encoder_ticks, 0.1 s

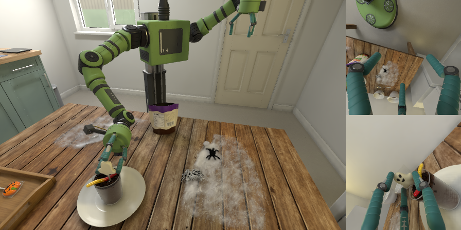R joints 70 59 -111 76 -33 -60 -13, 647 -524 897, 88 -48 4, -41 -78 -47, 47. L joints 135 37 -108 87 -56 102 -132, 456 192 1157, 0 0 -100, 0 100 0, 102. Torso joints 678. Camera 1001 -543 1253, -71 46 -53, 53 85 0
2844,2720,789,2910,1673,1361,1898,47,3583,2473,819,3039,1414,3214,545,102,678

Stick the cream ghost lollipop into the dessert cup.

2835,2711,789,2895,1669,1361,1908,42,3582,2472,818,3037,1414,3214,545,102,678
